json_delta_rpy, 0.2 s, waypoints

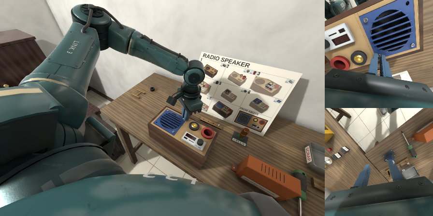R 334 -435 1063, 1 0 -100, 36 93 1, 49. L 433 183 915, 0 0 -100, 52 85 0, 8. Base. Head 37 45. Camera 94 49 1319, 56 43 -71, 61 -80 0

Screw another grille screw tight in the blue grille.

{"right": {"position": {"x": -0.1, "y": 0.0, "z": -0.2}}, "left": {"position": {"x": -2.4, "y": -1.8, "z": 0.0}, "rotation": {"roll": 0.0, "pitch": 0.0, "yaw": -30.5}, "grip": 0.00}, "base": {"forward": -0.1, "left": -0.1, "turn_left": 0.0}}
